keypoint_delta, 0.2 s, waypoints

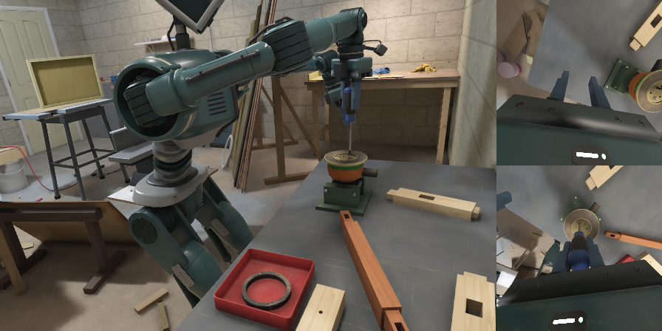R 265 177 895, 0 100 0, 39 0 -92, 28. L 315 272 1093, 30 95 -8, -30 2 -95, 38. Base. Camera 1227, -3 34 94, 100 10 0

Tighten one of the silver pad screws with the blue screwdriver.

R500502500521500476480500524 L500501499 B499500500
